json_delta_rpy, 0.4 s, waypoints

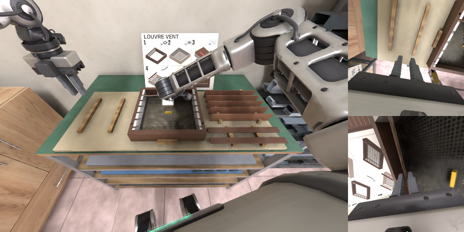R 573 -136 65, 68 -20 -70, -68 20 -71, 12. L 522 194 200, 0 0 -100, -29 -96 0, 20. Base. Head -17 49. Camera 115 -23 441, 63 -19 -75, -29 -96 0

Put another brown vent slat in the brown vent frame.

{"right": {"position": {"x": -3.1, "y": 1.0, "z": 3.9}, "rotation": {"roll": 0.1, "pitch": 0.2, "yaw": 0.1}}, "left": {"position": {"x": 0.3, "y": -0.1, "z": 0.3}}}
